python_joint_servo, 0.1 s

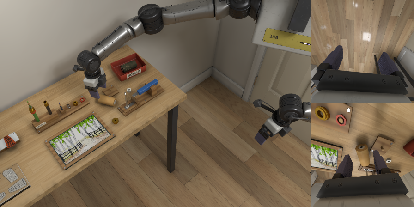R joints 58 70 -63 48 88 -83 -117, 458 -726 77, 0 7 -100, -100 -3 0, 56. L joints 66 24 -77 110 69 -90 137, 445 14 104, 3 -16 -99, -82 56 -11, 94. Torso joints 394. Base. Camera 1200 -133 1108, -58 -25 -78, -37 93 -2
right.servo_j([1.018, 1.223, -1.095, 0.833, 1.534, -1.445, -2.035])
right.gripper.move(0.056)
left.servo_j([1.145, 0.414, -1.349, 1.919, 1.212, -1.576, 2.396])
left.gripper.move(0.094)
torso.move(0.394)
base.move(0.000, 0.000, 0.000)

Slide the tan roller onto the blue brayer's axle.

right.servo_j([0.982, 1.192, -1.092, 0.788, 1.540, -1.404, -2.058])
